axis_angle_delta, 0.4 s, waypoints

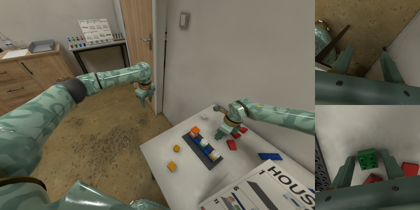R 558 -204 777, 0 0 -100, 88 -47 0, 52. L 588 235 853, 1 0 -100, 94 -34 1, 52. Base. Camera 174 26 1301, 66 23 -71, 32 -95 0

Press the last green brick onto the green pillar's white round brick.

right position: 0.0 0.0 0.0; rotation: -0.94 -0.34 -0.01 0.5; gripper: 1.2
left position: 0.0 0.0 0.0
base: 0.0 0.0 0.0
